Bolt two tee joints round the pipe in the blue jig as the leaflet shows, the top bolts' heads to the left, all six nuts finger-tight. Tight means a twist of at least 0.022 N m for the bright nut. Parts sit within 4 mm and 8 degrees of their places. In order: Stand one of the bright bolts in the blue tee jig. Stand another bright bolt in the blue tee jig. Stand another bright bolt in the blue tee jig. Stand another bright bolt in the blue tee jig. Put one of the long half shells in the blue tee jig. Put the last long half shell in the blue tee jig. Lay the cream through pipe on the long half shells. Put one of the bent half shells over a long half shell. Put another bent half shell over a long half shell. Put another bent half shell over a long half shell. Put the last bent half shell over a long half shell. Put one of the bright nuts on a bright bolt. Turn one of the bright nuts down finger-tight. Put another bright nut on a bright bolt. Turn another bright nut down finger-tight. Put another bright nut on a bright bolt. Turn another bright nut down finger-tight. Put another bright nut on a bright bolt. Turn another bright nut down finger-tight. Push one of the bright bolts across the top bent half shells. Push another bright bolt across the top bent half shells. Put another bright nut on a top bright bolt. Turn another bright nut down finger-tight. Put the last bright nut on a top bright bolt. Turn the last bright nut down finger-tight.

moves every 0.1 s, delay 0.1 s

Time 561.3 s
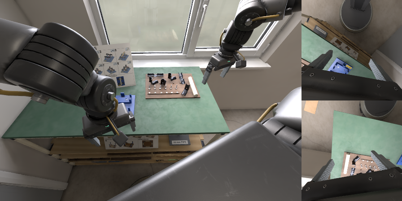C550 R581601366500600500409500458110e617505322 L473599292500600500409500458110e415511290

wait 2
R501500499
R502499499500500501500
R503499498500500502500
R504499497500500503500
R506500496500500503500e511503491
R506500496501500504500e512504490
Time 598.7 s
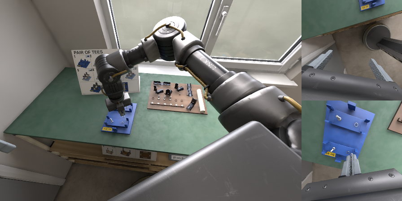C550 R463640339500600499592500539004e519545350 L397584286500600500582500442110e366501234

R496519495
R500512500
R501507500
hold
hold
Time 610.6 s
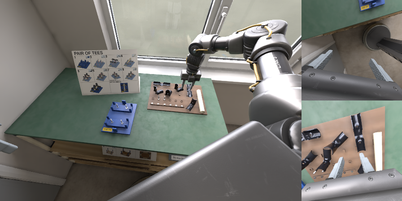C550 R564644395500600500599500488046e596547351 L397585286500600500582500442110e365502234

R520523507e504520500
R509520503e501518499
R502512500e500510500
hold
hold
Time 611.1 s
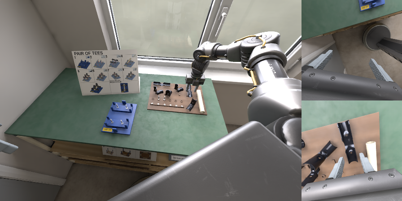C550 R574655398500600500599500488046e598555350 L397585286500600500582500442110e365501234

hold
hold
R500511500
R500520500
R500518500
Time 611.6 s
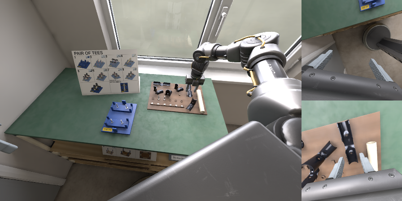C550 R574656399500600500599500488046e597556351 L397585286500600500582500442110e365502234

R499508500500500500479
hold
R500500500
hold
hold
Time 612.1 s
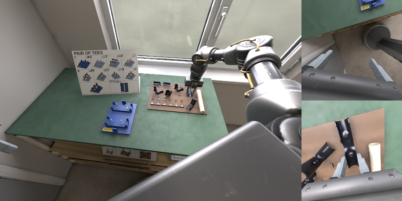C550 R574660399500600500599500488032e596559351 L397585286500600500582500442110e365502234

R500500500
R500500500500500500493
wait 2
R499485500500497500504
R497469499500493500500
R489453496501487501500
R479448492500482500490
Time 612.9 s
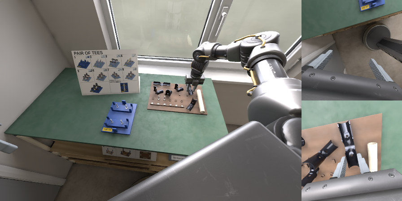C550 R573653398500600500600500495032e597555350 L397585286500600500582500442110e365501234

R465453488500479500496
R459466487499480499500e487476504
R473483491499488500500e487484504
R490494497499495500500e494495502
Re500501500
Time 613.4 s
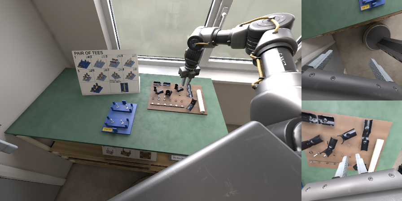C550 R559635394500600501597500522024e596543351 L397585286500600500582500442110e366501234

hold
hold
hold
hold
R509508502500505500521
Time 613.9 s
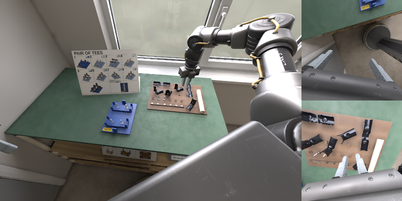C550 R559636394500600500597500523024e596543351 L397585286500600500582500442110e365501234

R519518505500510500500
R529527507500514500500
R529530508500515500500
R526529507500515500500
R519526506500513500500
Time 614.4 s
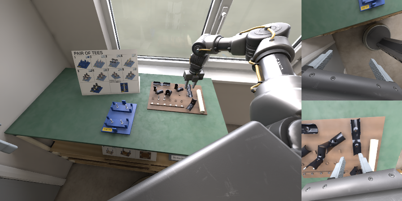C550 R570646397500600500600500504045e598549350 L397585286500600500582500442110e365502234

R511520503501508500500
R505516501
R501509500
hold
hold
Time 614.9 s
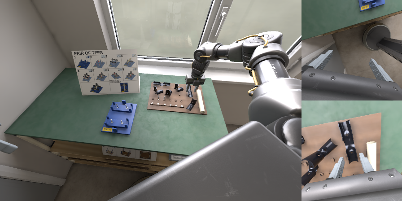C550 R574654398500600500600500494045e599555350 L397585286500600500582500442110e365502234

hold
R500511500
R501520500499501499500
R501519500
R500508501500500500479
R499502500
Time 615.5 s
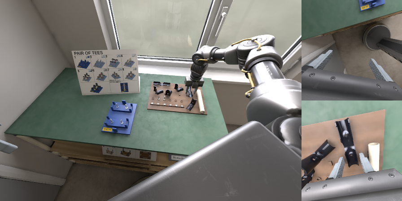C550 R574660398501600499600499493045e596558351 L397585286500600500582500442110e365502234

R500500499
hold
hold
hold
R499485500500498500500
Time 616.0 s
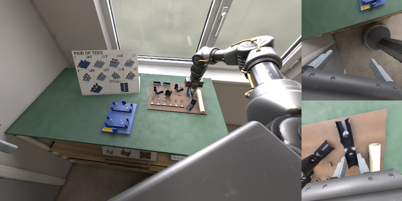C550 R574661398500600500600500494032e597559351 L397585286500600500582500442110e365502234

R497469499500494500500
R489453497500488500500
R479448492500482500500e502466498
R464452488500479500500
R453461484500478499500
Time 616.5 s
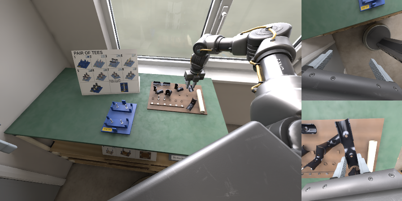C550 R568642396500600500599500512032e599548350 L397584286500600500582500442110e365501234

R443473483499477500500
R440483482499477500500
R439491480499478500500
R438495480500478500500
R438500479500478500500e455496511
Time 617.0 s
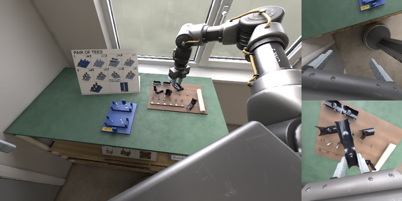C550 R540631387501600500587499549032e587539353 L397584286500600500582500442110e365501234

R438503480500478501500e453496509
R439505480500478501500
R440507480500479500500
R440506481500479500500
R439507481500478500500
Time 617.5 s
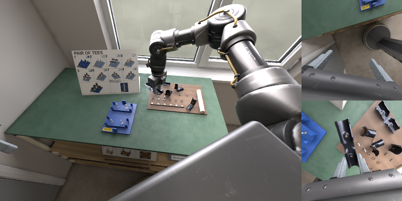C550 R509635378501600500563499578032e563539358 L397585286500600500582500442110e365501234

R439507480500478501500
R439507480500478501500
R441506480500479500500
R444507482501480500500
R453509485501483501500
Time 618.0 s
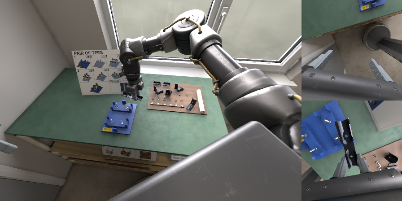C550 R482638369501600500533500594032e535542355 L397585286500600500582500442110e365501234

R462511488500486501500
R477513492500491500500
R489514496
R497511499
R500506500500500501500
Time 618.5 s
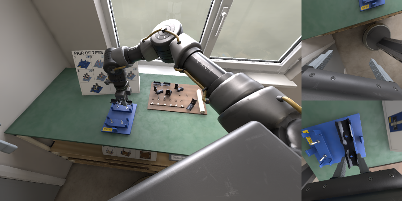C550 R465645364501600501513499599032e518547349 L397585286500600500582500442110e365501234

hold
hold
hold
R499501500500499500500
R499503500
R499504500
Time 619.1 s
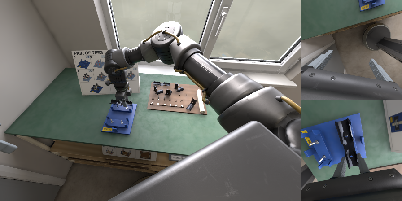C550 R465646364501600500513499599032e518548350 L397585286500600500582500442110e365501234

R500503500501500500500
R500503500
R500504500
R500504500
R500503500
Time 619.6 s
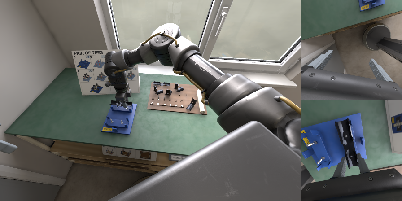C550 R465648364501600501512499599032e517550349 L397585286500600500582500442110e365501234

R501502500
hold
hold
hold
R500504500
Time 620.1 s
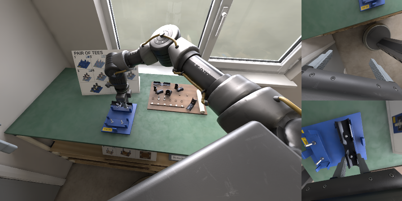C550 R465649364501600501512499599032e517551349 L397585286500600500582500442110e365501234

R500509500
R500512499
R500511500
R500509500
R500507500
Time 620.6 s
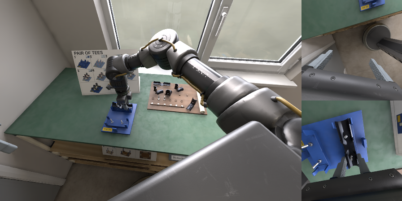C550 R465653364501600501512499599032e517554349 L397585286500600500582500442110e365501234

R500504500
R500502500
hold
hold
R500500500500500500514
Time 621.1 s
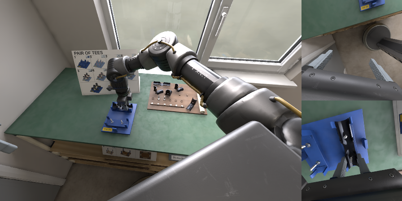C550 R465655364501600501512499599032e516555349 L397585286500600500582500442110e365501234

hold
hold
hold
R500492500
R500478500e502481502
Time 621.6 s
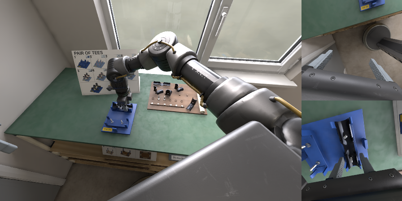C550 R465655364501600501512499599046e516555349 L397585286500600500582500442110e365501234

R506470505
R517472513500500501500
R530480524500500503500
R541487535500500504500
R549495540500501504500
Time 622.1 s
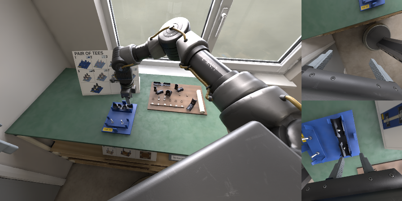C550 R473644371498600502512498599046e525547352 L397586286500600500582500442110e365502235

R551497542500501504500
R551498542500501504500
R550498541500500504500
R550499542500500504500
R550499542501501504500
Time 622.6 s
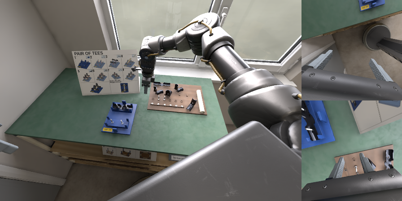C550 R498643391491600502513499599046e548545358 L397586286500600500582500442110e365502234

R551500543501501504500e533509502
R550502541500501505500
R549505541500500505500
R546509540501500504500e508521502
R538515535501501503500
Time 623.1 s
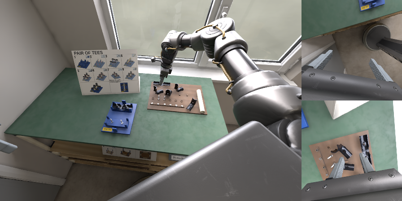C550 R523643412483599502513500599046e562549359 L397585286500600500582500442110e365501234

R529522527500501503500
R517524518
R508522509501500501500
R500515503
R499507501
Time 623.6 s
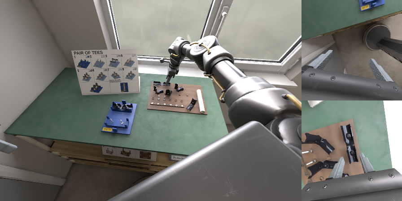C550 R534653422479598503514500599046e557562358 L397585286500600500582500442110e365501234

hold
hold
hold
R498510500
R497519500
R497519500
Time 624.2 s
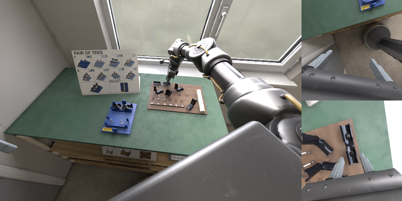C550 R533655422479598503515500599046e556565358 L397585286500600500582500442110e365501234

R498509501500500500479
hold
R500500500
R501500500
hold
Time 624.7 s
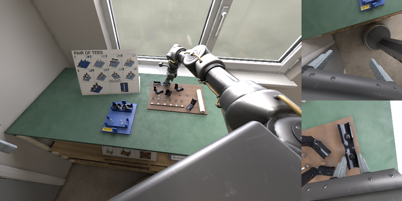C550 R533660422479598503514500599032e552570357 L397585286500600500582500442110e365501234

hold
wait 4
R500484499
R498468496
R488455486
R478453472
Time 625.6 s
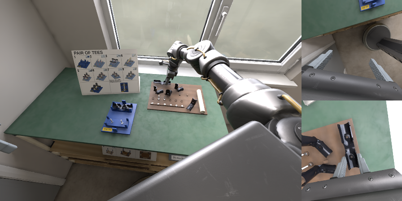C550 R533655422480598503515500599032e556564358 L397585286500600500582500442110e365501234

R468459460500499500500
R462471453
R458483448499499500500
R456489448
R456495448
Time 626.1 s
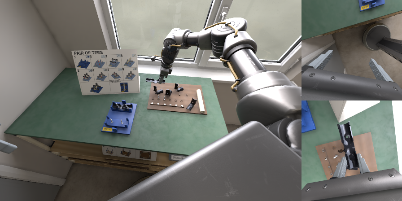C550 R519638406480598504514499599032e570547358 L397585286500600500582500442110e365501234

R456498447499499500500
R457500446
R457501447
R457503447e470501501
R457504447
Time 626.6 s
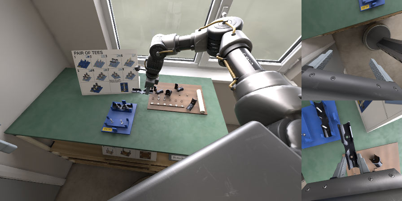C550 R498637380480598503513499599032e564547359 L397585286500600500582500442110e365501234

R457503447
R457503447500499500500
R458502449
R461504452
R466506458
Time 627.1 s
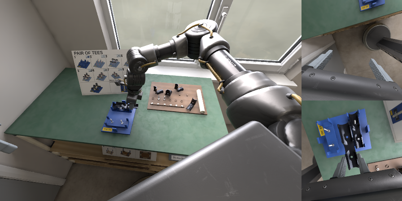C550 R474639351480598503512499599032e544549358 L397585286500600500582500442110e365501234

R472509465
R483512479
R492514489
R498511497
R500506499
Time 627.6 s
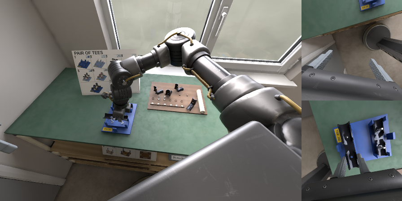C550 R462643337481598503512499599032e529554354 L397585286500600500582500442110e365501234

hold
hold
hold
hold
hold
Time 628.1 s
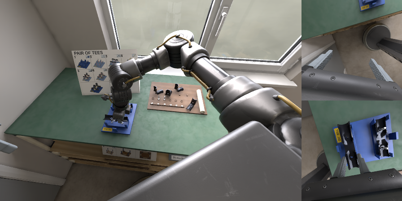C550 R462645337480598503512499599032e528555354 L397585286500600500582500442110e365501234

R500501501
R499502501
R499503500
R500503500
R500503500
R500503500
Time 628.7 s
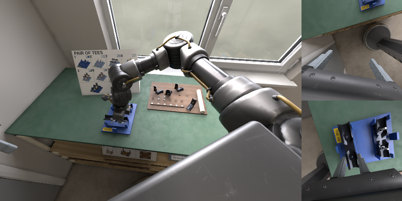C550 R461647337480598503512499599032e528556354 L397585286500600500582500442110e365501234

R500504500
R500504500
hold
hold
hold
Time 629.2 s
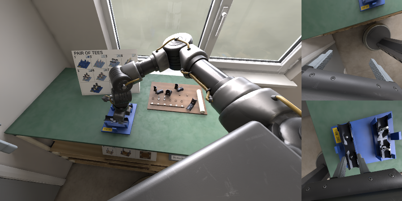C550 R461648337480598503512500599032e528558354 L397585286500600500582500442110e365501234

hold
R501504499
R500509499
R500512500
R500511501e496505498
